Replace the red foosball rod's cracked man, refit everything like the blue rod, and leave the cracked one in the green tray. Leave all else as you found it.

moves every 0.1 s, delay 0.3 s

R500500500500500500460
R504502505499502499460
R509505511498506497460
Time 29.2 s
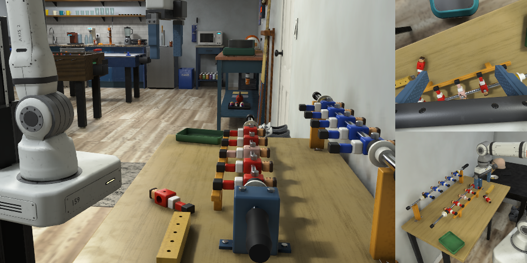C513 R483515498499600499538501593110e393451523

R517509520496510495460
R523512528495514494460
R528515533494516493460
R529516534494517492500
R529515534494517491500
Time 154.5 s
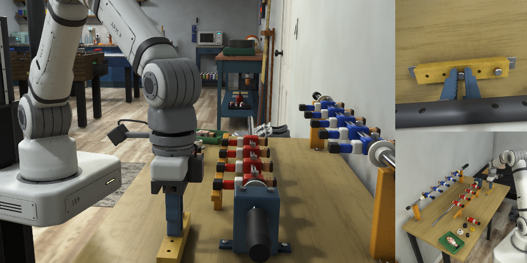C513 R490577405500600500512500599011e441473470

R500466500
R501458503
R502458508
R506465515
R510474523
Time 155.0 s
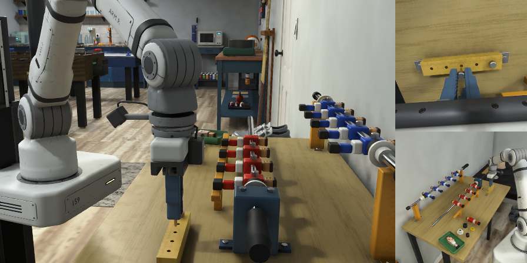C513 R490563405500600500512500599011e438469474

R514484533
R518492544
R521497552
R523499555
R524500556501500500500
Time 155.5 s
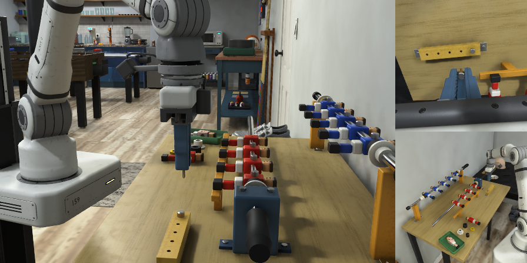C513 R496552418500600499513501599011e436464484

R524500556
R523500556
R523500556
R523500556
R524500556
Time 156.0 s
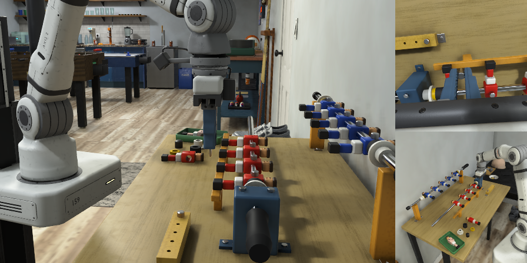C513 R508551443500600500512500599011e437460496

R524500555
R524499555501500500500
R523499556
R523500556
R521500551
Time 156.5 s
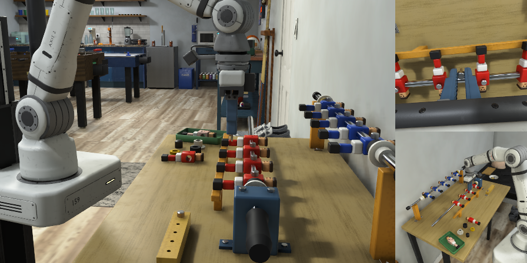C513 R520552471500600499513500599011e440459505

R518500543
R513503531
R508509520
R504511510
hold
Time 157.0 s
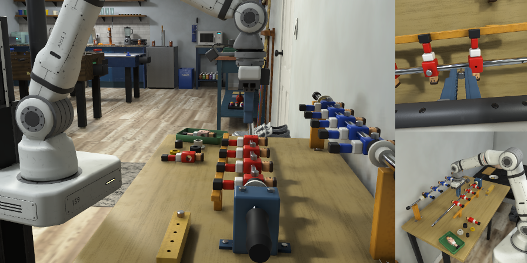C513 R531551496500600500513500599011e446461512

R500502500
hold
hold
hold
R500500500
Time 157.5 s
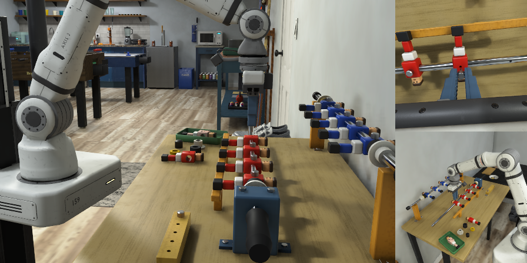C513 R533555500500600500513500599011e447462513

R500502500
R500503499
R500503499
R500503499
R500504500
R500505500
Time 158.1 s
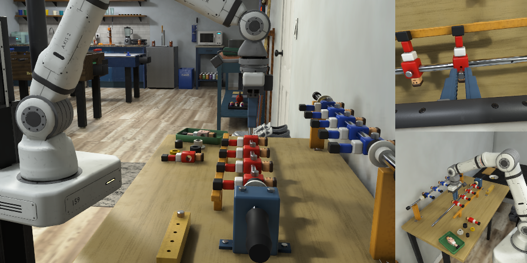C513 R533556499500600500512500599011e448462513

R500505500
R500505500
R500505501
R500505501
R500506501
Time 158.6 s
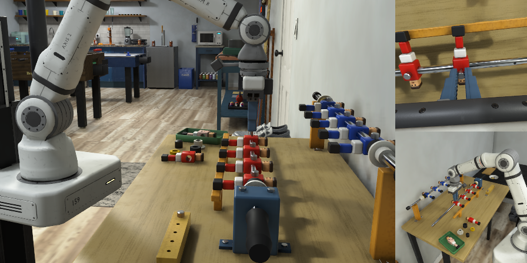C513 R533558499500600500512500599011e448462513

hold
hold
hold
R500505500
R500509500
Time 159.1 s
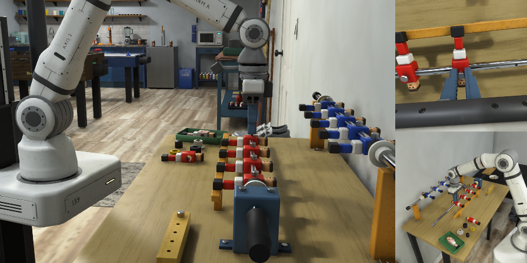C513 R533560500500600500512500599011e449462513

R500511500
R500512500
R500512500
R500511500
R500508500500500501500
hold
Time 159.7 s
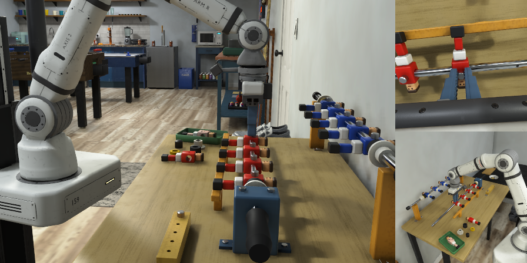C513 R533561500501600500512500599011e450463513

hold
R500503500
R500499500
R500498500
hold
hold
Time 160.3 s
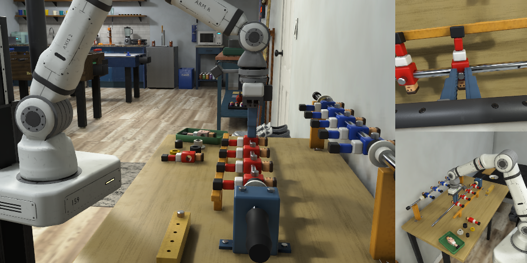C513 R533562500500600500513500599011e450463513

R500498500500500500523
R500499500
hold
hold
hold
hold
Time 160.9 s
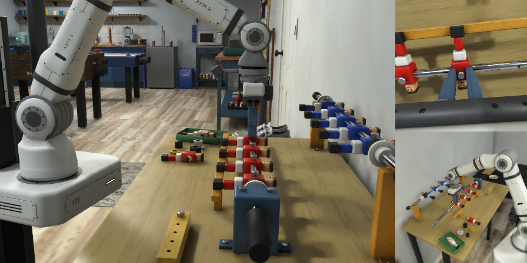C513 R533561500500600500513500599024e450463513

R500499500
R499497500
R498490501
R495484502
R489482505
R482486509
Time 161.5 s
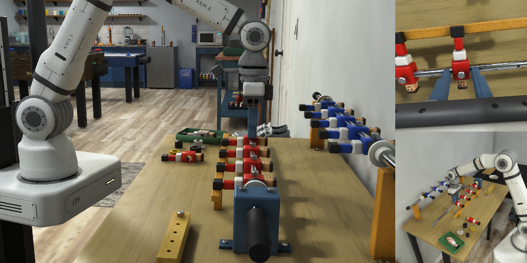C513 R533560500500600500513500599034e449462513

R471492515
R462497519500499500500
R456502522
R455506523
R461514520
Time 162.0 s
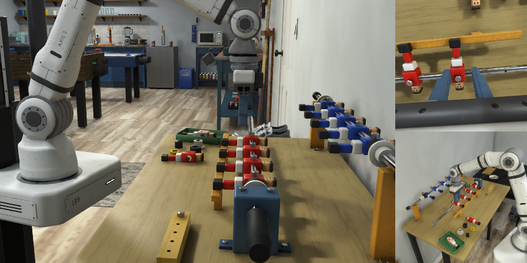C513 R524554504500600500513500599034e437457516

R468521516
R478530511
R485535508
R491533504
R496525502
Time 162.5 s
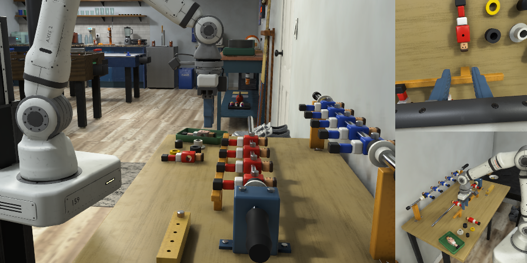C513 R505561514500600500512500599034e426453519

R499513500
R500505500
hold
hold
R500500500500499500500
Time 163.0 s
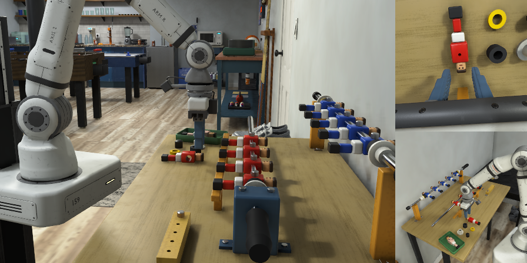C513 R502573516500600500512500599034e430455519

hold
hold
R500508500
R500517500
R500523500
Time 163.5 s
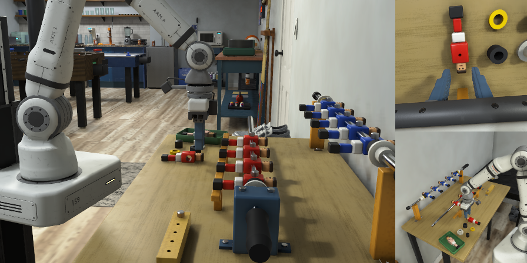C513 R502573516500600500511500599034e430455519

R500520500
R500512500
R500505500
hold
hold
